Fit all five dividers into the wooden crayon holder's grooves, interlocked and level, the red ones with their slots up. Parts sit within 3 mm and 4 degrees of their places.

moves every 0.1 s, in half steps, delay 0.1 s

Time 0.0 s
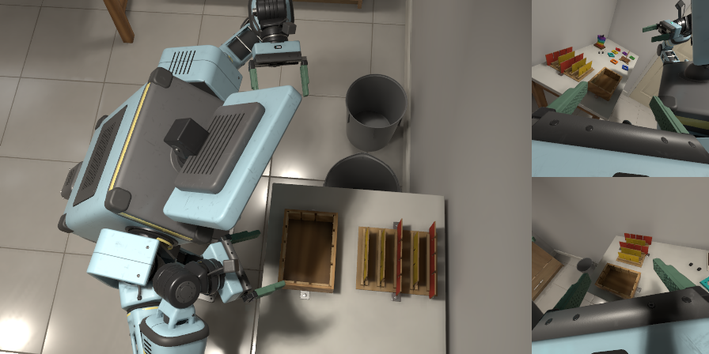C568 R482804321577553535543498410110e428822242 L489814423510531406403482484110e474865510

hold
R500496500 L500496500
R498486500e508494503 L498486500e493484505
R498474500e513484505 L498474500e489470507
R498462500e511474507 L498464500e487458508
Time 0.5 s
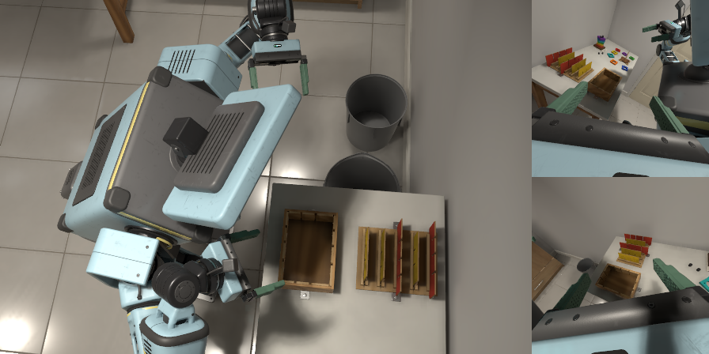C568 R482802321577553535543498410110e429821242 L489812423510531405403482484110e474863511

R500454500e513464508 L500454500500500500500e489448509
R500444500500500498500e513456508 L500444500e492436513
R500452500e509460507 L500450500e493446509
R500454500e505460505 L500454500e493450507
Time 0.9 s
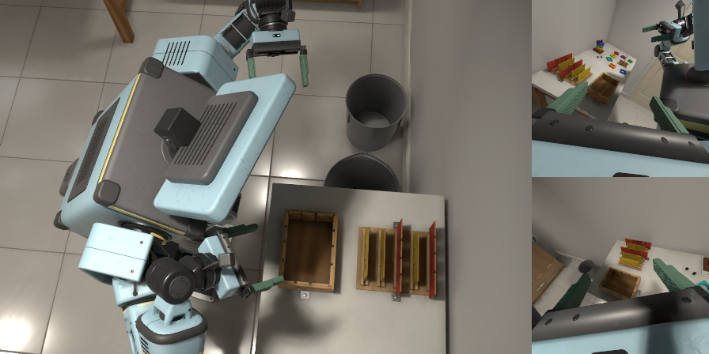C568 R481791321578553535543497410110e432814244 L489801424510531405403483484110e471852513

R500458500e503460506 L500458500e493456505
R500458500e502460504 L500458500e495456505
R500462500e500464504 L500460500500500498500e494460503
R500458500e502462504 L500458500e494456503
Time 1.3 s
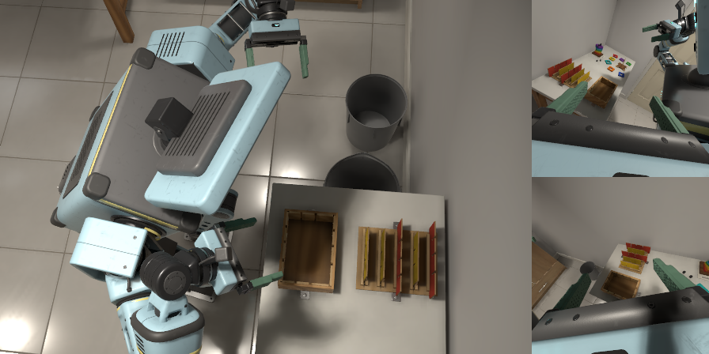C568 R481782321578553535543497410110e433805245 L489792424510531405403483484110e470841515

R500456500e500460504 L500458500e494456503
R500456500e500460504 L500458500e494454503
R500458500e498460504 L500458500e492456503
R500458500e497460504 L500456500e492454503
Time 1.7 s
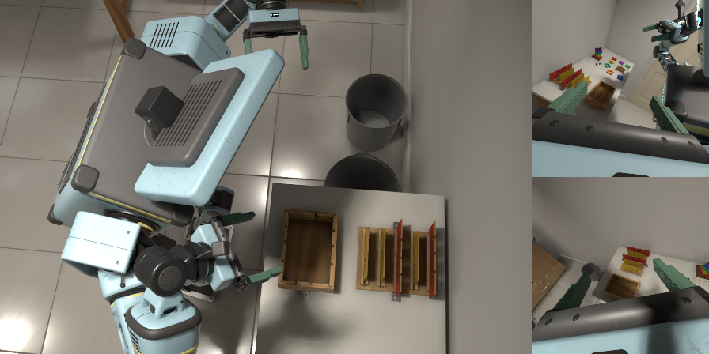C568 R481772321578552535543497410110e433797246 L489783424510531405403483484110e469831515

R500458500e497460504 L502456500e492454503
R502464500e492464503 L502464500e490460501
R502476500e488472499 L502476500500500502500e488474497
R502492500500500502500 L502490500e490488497
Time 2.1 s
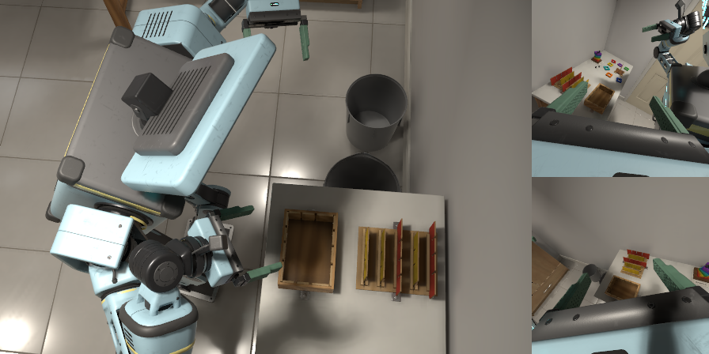C568 R481764321578553535543497410110e432788247 L489774424510531405403483484110e467821516

R502500500 Le494496501
R502502500
L500498500
hold
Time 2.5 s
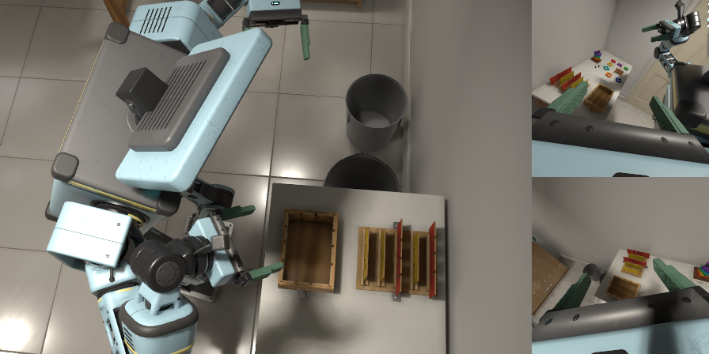C568 R482764321577553535543498410110e431787246 L489774423510531406403482484110e466820515

hold
B499501497
B497504488
B495509475
B492514462
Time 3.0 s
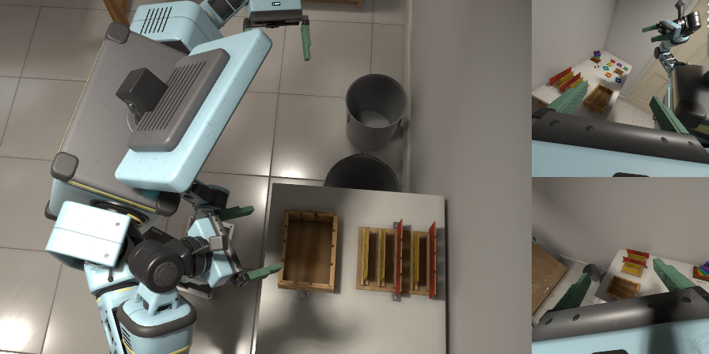C568 R481764321577553534541498409110e429787247 L489774423509531405403482485110e467820515

B490518452
B488521442
B486524434
B485527428
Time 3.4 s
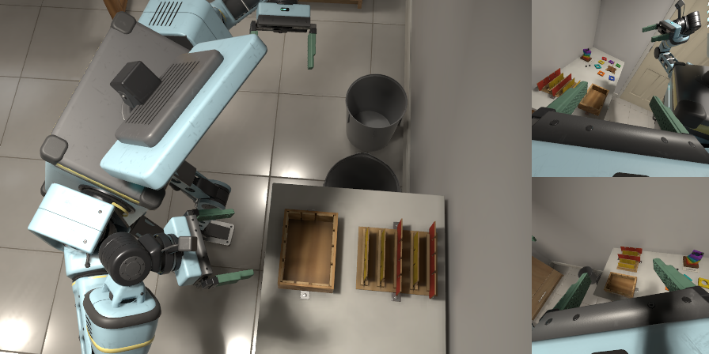C568 R468764318581553523529498404110e407787252 L491774418496531405402483499110e482820513

B485528425
B485529424
B485528424
B486527427
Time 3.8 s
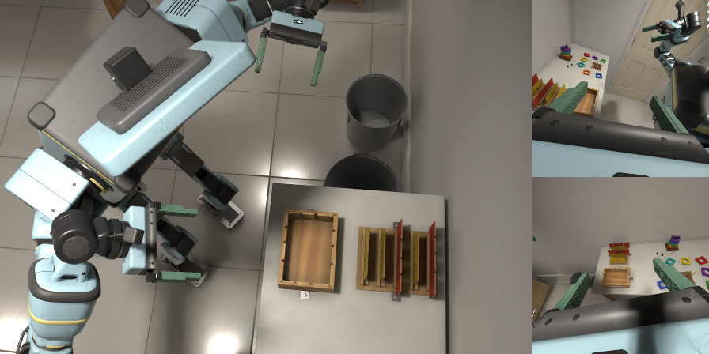C568 R448764319585553504506498400110e373787268 L492774411474531409404483521110e505819505

R500500498 B486525431
B487523437
B489520446
B491516456
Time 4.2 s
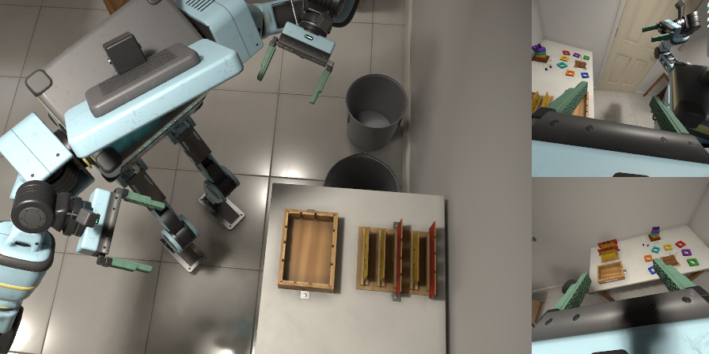C568 R429764322584553486485498401110e345787288 L492774403456531416410483541110e524819493

B493512467
B496507480
B498503492
hold
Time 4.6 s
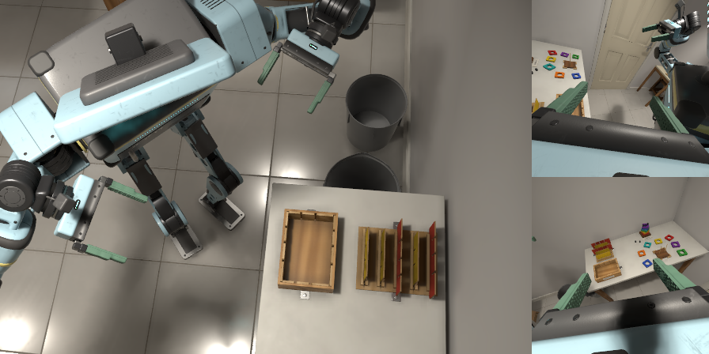C568 R420763326582553478475498403110e333787301 L492774400447531421415483550110e532820485

hold
hold
hold
L522514481508498497460
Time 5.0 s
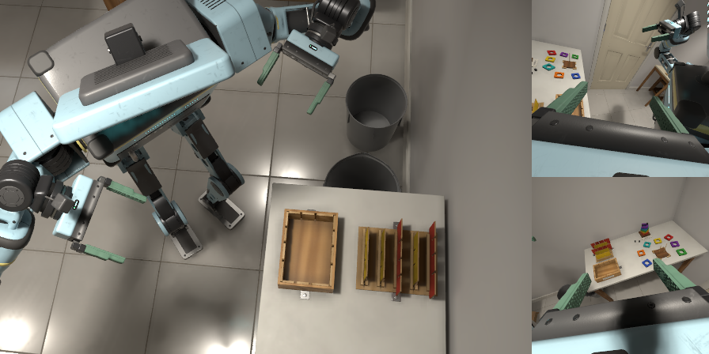C568 R420764326582553478475498403110e333787301 L491774399447531421415483550110e532820485

L544528462517496492460
L559538451523494489460
L566542448525494489460e521448487
L572548445527492487460e526478447
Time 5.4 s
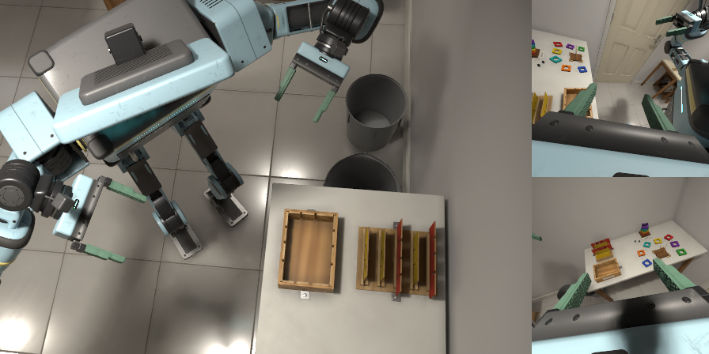C568 R420764326582553477475498403110e333787301 L499779393450542424413482546073e535811488

L575552439529492486465e527492426
L577554436531492486500
L577556438532492484500
L575558441532490484500
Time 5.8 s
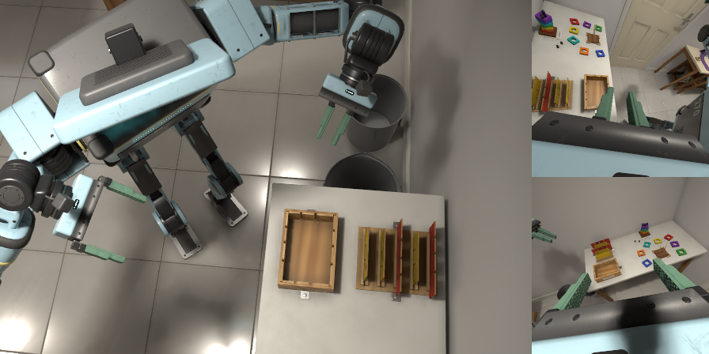C568 R420764326582553477475498403110e333787301 L515790380459562433410481538024e540808474

L574560443530490484500
L574564443532492484500
L572566445532492484500
L570568447532492484500
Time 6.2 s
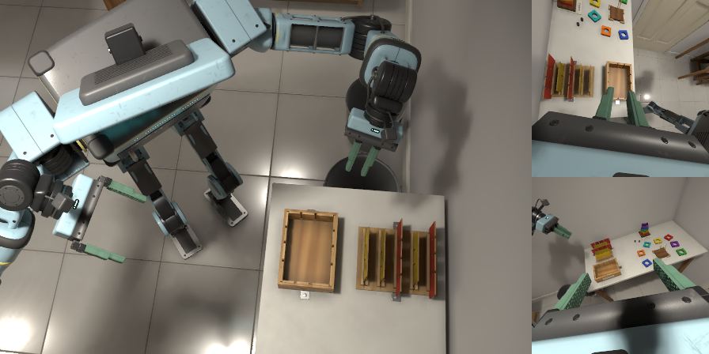C568 R420764326582553477475498403110e333787301 L531803367470580448406483528024e542807456

L568570449532490482500
L565572452534490482500
L561576454534492484500e489478429
L559582457532492484500e487476427
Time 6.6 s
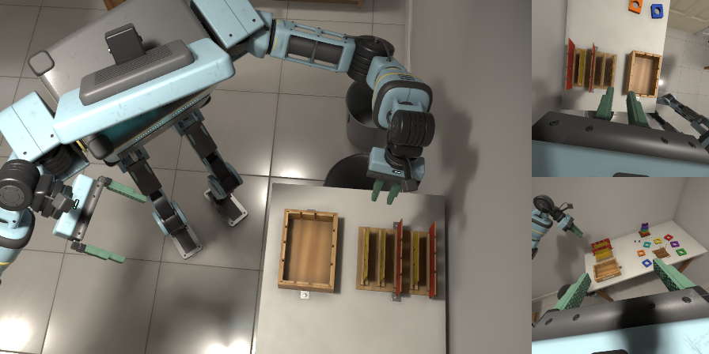C568 R420764326582553477475498403110e333787301 L545818356483594469402489519024e541805440

L556582461532492484500
L549588468530492484500
L541594471526492485500
L531598474517496490500
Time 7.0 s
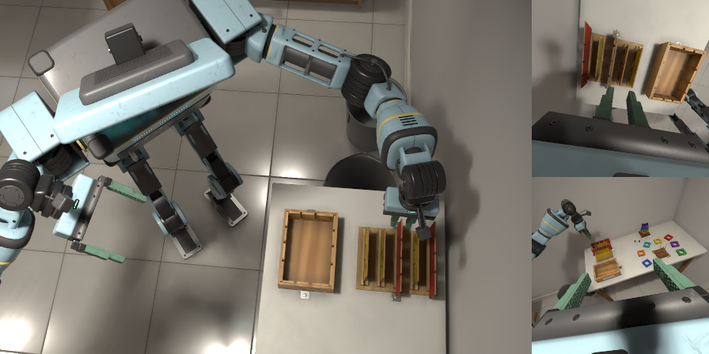C568 R420764326582553477475498403110e333787301 L557836348495600493401496512024e537801424

L524598479507498495500
L512584486
L505562491
L502536496
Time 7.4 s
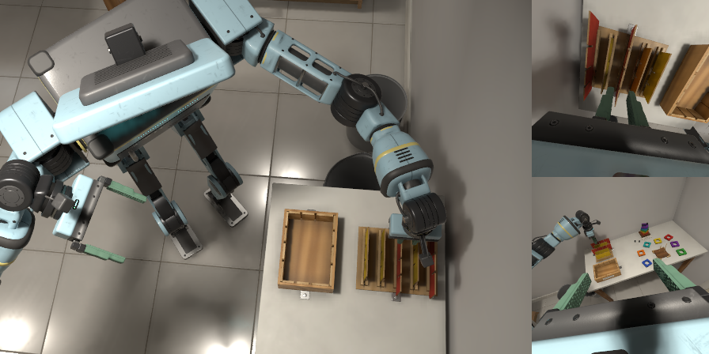C568 R420764326582553477475498403110e333787301 L562856344500600501400499509024e531805414

hold
hold
hold
L496520500
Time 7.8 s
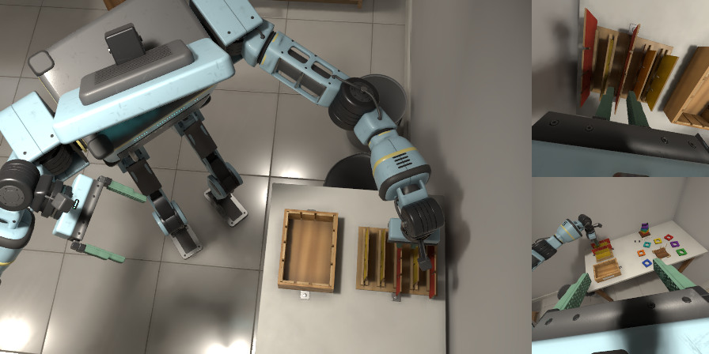C568 R420764326582553478475498403110e333787301 L563861344500600501400500509024e530807414

L492540499500502502500
L492552499
L496548498498500500500
L498542500
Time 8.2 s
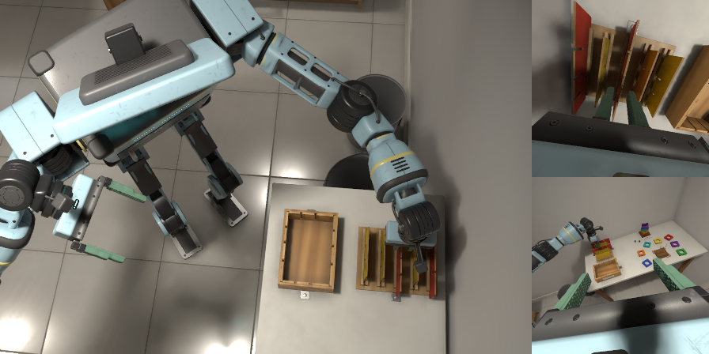C568 R420764326582553477475498403110e333787301 L561867344499600501401499510024e529810413

L500530500
L500518500
hold
hold
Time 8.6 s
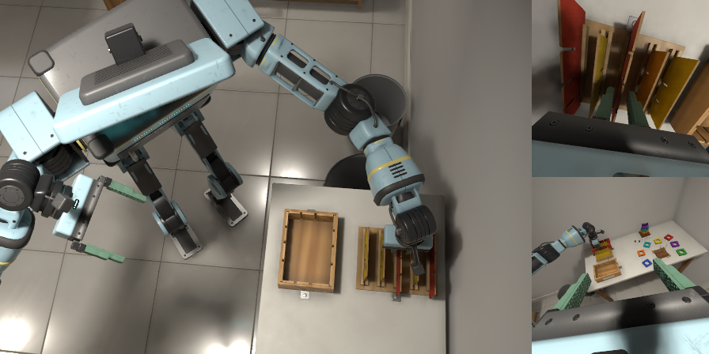C568 R420764326582553477475498403110e333787301 L561875344499600500400499510024e528813413

L500498500500500500476
hold
hold
hold
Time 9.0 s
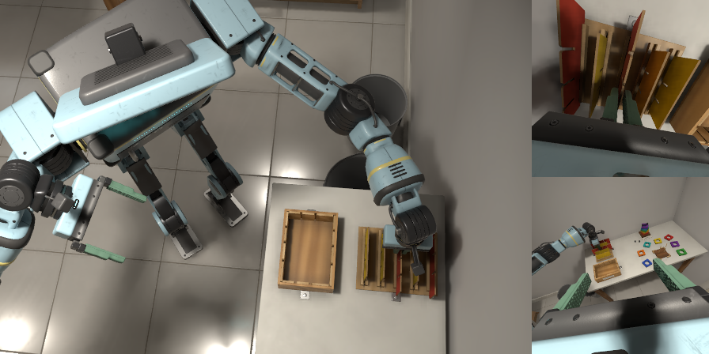C568 R420764326582553478475498403110e333787301 L561874344499600500400499510003e528813413

hold
hold
L500470500
L498436500
